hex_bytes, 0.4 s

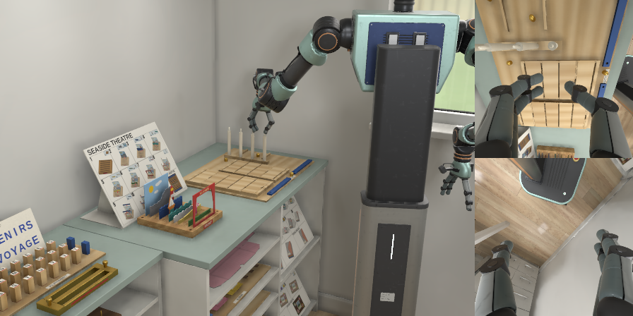R 794 812 1944, 0 100 0, -23 0 97, 126, tips 0 -75 146, 12 74 147, -12 74 147. L 103 698 2442, -5 100 5, 85 7 -52, 33, tips 0 25 145, 12 -24 146, -12 -25 147. Base. Camera 882, 0 32 95, 100 0 0

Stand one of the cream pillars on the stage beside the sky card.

7FD80480180080080000080080080080080080080080080095D7DE7EB7D87A7496BAC800800800800800800800800800800800800
